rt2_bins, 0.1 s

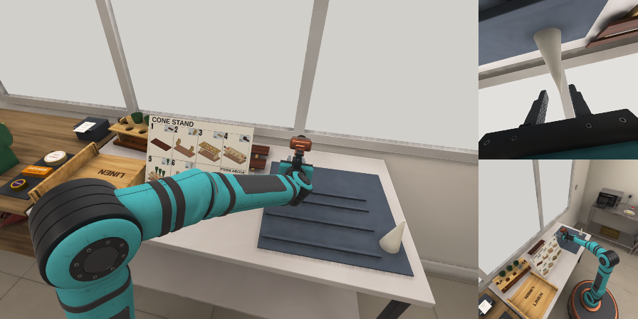R 766 -353 120, 97 0 -24, 0 100 0, 39. Camera -16 -319 700, 77 18 -61, 24 -97 1

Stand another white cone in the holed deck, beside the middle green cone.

0 128 128 128 128 128 128 166
